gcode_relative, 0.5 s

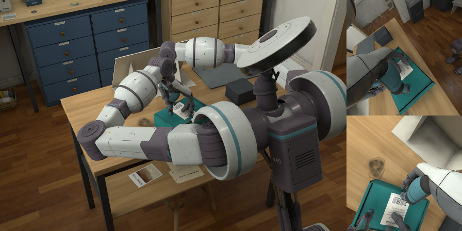R 714 46 938, -66 -4 -75, 75 6 -66, 9, tips 21 47 152, 30 76 155, 6 77 155. L 614 63 959, -5 22 -97, 0 98 22, 57, tips 22 -21 153, 52 -104 155, 5 -93 154. Base. Camera -710 718 2101, 71 -34 -62, -45 -89 -2

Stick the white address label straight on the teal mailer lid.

T1 G91 G1 X0.0 Y0.0 Z0.0 A0.0 B0.0 C0.0 S12.2
T1 M100 (thumb) 0.7 -5.1 0.4
T2 G91 G1 X0.0 Y0.0 Z0.0 A0.0 B0.0 C0.0 S42.2
T2 M100 (index) 2.6 -0.3 0.2
M100 (base) 0.5 -0.1 0.0
